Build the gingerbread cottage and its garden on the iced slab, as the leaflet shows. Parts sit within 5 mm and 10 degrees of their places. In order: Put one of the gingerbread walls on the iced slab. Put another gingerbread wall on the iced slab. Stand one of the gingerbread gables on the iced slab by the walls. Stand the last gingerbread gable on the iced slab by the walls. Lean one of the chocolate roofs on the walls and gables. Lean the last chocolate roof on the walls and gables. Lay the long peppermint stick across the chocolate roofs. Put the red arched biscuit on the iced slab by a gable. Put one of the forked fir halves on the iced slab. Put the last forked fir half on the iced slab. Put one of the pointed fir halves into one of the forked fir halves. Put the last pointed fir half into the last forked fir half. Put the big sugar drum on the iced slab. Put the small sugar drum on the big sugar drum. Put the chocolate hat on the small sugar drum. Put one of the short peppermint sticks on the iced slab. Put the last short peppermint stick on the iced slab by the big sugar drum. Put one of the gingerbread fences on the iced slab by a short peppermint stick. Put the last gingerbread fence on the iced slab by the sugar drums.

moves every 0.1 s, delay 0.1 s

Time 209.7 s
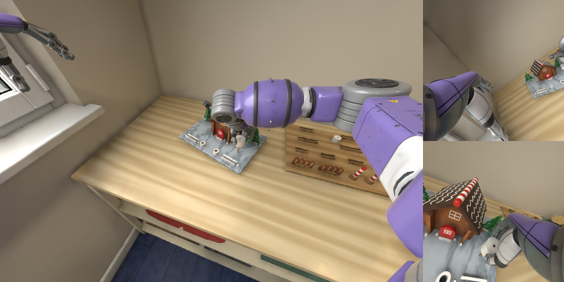C546 R525604356501600500579500561032t515523624i524570626m506570625r490543556e575541317 L404533340511597524461526412096t515512623i521394624m504394625r487393622e394535249

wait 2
R500507500
R500513500
R500518500
R500519500
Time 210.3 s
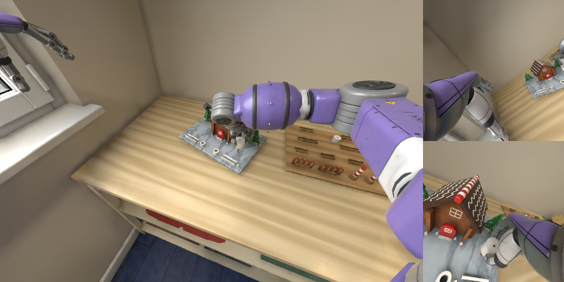C546 R525607356501600500579500561032t515523624i524570626m506570625r490543556e574543317 L404533340511597524461526412096t515512623i521394624m504394625r487393622e394535249

R500520499
R500518500e497504500
R500514500
R500509500t500509499i499495499m500496499
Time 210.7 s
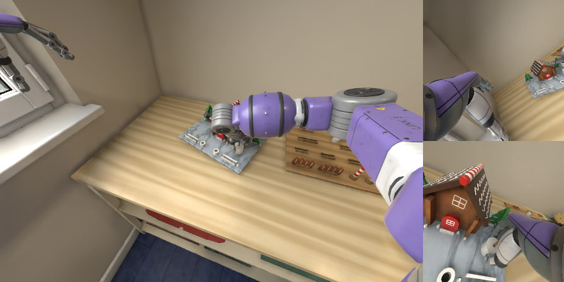C546 R525614356501600500579500561032t515523624i524570626m506570625r490543556e573546316 L404533340511597524461526412096t515512623i521394624m504394625r487393622e394535249

R500505500t500503500i500498500m500499500
R500501500t500499500i500501500m500501500
Rt500499500i500502500
Rt500498500i500502500m500502500
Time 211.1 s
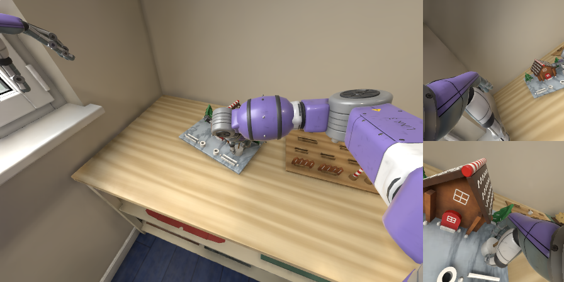C546 R525617356501600500579500561034t515521624i524571626m506571625r490543556e572547317 L404533341511597524461526412096t515512623i521394624m504394625r487393622e394535249

Rt500498500i500502500m500503500
Rt500494500i500507500m500506500r500499502
Rt500494500i500508500m500507500r500499505
Rr500499505
Rm500503500r500499506
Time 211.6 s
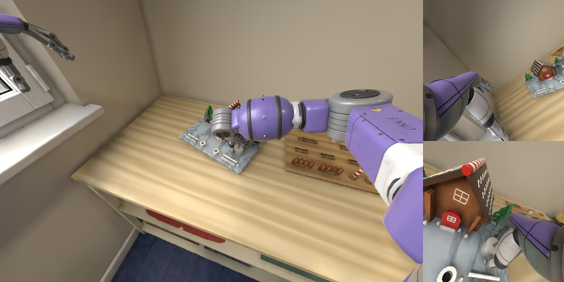C546 R525617356501600500579500561046t515516624i524578626m506577625r490542558e573547316 L404533340511597524461526412096t515512623i521394624m504394625r487393622e394535249

Rr500499505
Rr500499504
R500498500
R500490500
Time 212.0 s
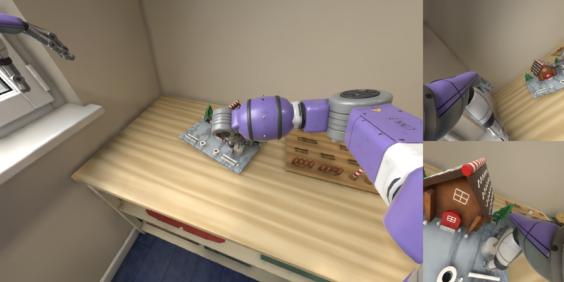C546 R525617356501600500579500561050t515514624i524580626m506580625r490541565e573547316 L404533340511597524461526412096t515512623i521394624m504394625r487393622e394535249

R501479501t500503500i500497500m500497500r500500501
R504467501t500504500i500498500m500498500
R510458501t500508499i500496499m500497499r500500498
R522460503500501500500t500501500i500498500m500499500r500499500
